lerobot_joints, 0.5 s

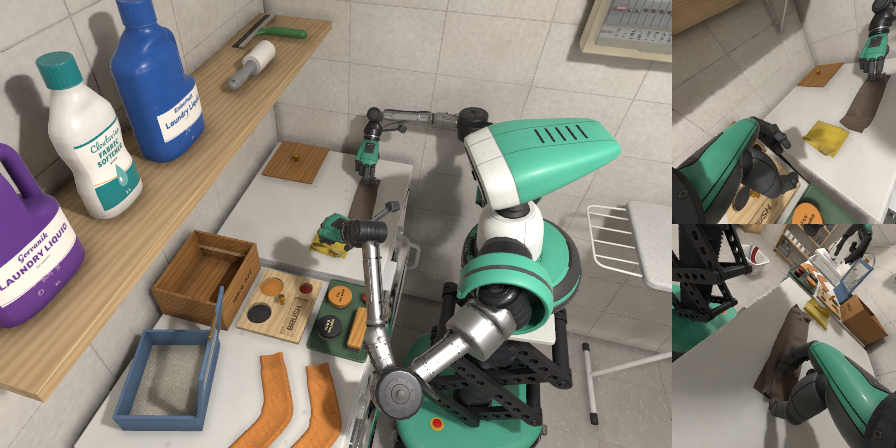R joints 90 73 -85 75 127 -86 -94, 484 -404 18, 1 3 -100, -4 100 3, 43, tips 15 18 124, 24 76 125, 6 76 125, -10 40 66, -22 39 59. L joints 71 52 -41 130 69 -77 39, 462 76 181, 7 -23 -97, -86 49 -18, 36, tips 15 -21 124, 24 -72 126, 7 -72 125, -10 -41 66, -21 -39 60. Torso joints 195. Base. Camera 243 861 1043, 20 -69 -70, -96 -28 0
{"right_j1.pos": 90.4, "right_j2.pos": 73.1, "right_j3.pos": -84.8, "right_j4.pos": 74.7, "right_j5.pos": 127.2, "right_j6.pos": -86.0, "right_j7.pos": -94.4, "right_grip.pos": 44, "right_thumb_x.pos": 14.9, "right_thumb_y.pos": 18.1, "right_thumb_z.pos": 124.0, "right_index_x.pos": 24.0, "right_index_y.pos": 75.8, "right_index_z.pos": 125.4, "right_middle_x.pos": 6.4, "right_middle_y.pos": 75.6, "right_middle_z.pos": 125.1, "right_ring_x.pos": -9.9, "right_ring_y.pos": 40.1, "right_ring_z.pos": 65.6, "right_little_x.pos": -21.6, "right_little_y.pos": 38.9, "right_little_z.pos": 59.2, "left_j1.pos": 71.3, "left_j2.pos": 52.3, "left_j3.pos": -40.8, "left_j4.pos": 129.6, "left_j5.pos": 69.5, "left_j6.pos": -77.4, "left_j7.pos": 39.3, "left_grip.pos": 37, "left_thumb_x.pos": 15.2, "left_thumb_y.pos": -21.5, "left_thumb_z.pos": 124.5, "left_index_x.pos": 23.9, "left_index_y.pos": -72.0, "left_index_z.pos": 125.6, "left_middle_x.pos": 6.5, "left_middle_y.pos": -72.1, "left_middle_z.pos": 125.0, "left_ring_x.pos": -10.1, "left_ring_y.pos": -40.6, "left_ring_z.pos": 66.2, "left_little_x.pos": -21.1, "left_little_y.pos": -39.2, "left_little_z.pos": 59.6, "t1.pos": 195.4, "forward.pos": 0.0, "left.pos": 0.0, "turn_left.pos": 0.0}

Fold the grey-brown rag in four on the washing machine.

{"right_j1.pos": 89.5, "right_j2.pos": 72.9, "right_j3.pos": -84.9, "right_j4.pos": 74.3, "right_j5.pos": 127.2, "right_j6.pos": -85.3, "right_j7.pos": -95.2, "right_grip.pos": 44, "right_thumb_x.pos": 15.5, "right_thumb_y.pos": 18.1, "right_thumb_z.pos": 125.0, "right_index_x.pos": 24.0, "right_index_y.pos": 75.3, "right_index_z.pos": 124.6, "right_middle_x.pos": 6.4, "right_middle_y.pos": 75.7, "right_middle_z.pos": 125.0, "right_ring_x.pos": -9.9, "right_ring_y.pos": 40.0, "right_ring_z.pos": 65.7, "right_little_x.pos": -21.0, "right_little_y.pos": 39.0, "right_little_z.pos": 59.1, "left_j1.pos": 71.4, "left_j2.pos": 52.2, "left_j3.pos": -40.9, "left_j4.pos": 129.4, "left_j5.pos": 69.4, "left_j6.pos": -77.4, "left_j7.pos": 39.3, "left_grip.pos": 37, "left_thumb_x.pos": 15.2, "left_thumb_y.pos": -21.5, "left_thumb_z.pos": 124.5, "left_index_x.pos": 23.7, "left_index_y.pos": -72.5, "left_index_z.pos": 125.6, "left_middle_x.pos": 6.6, "left_middle_y.pos": -72.0, "left_middle_z.pos": 125.0, "left_ring_x.pos": -10.1, "left_ring_y.pos": -40.6, "left_ring_z.pos": 66.2, "left_little_x.pos": -21.6, "left_little_y.pos": -39.3, "left_little_z.pos": 59.0, "t1.pos": 195.4, "forward.pos": 0.0, "left.pos": 0.0, "turn_left.pos": 0.0}
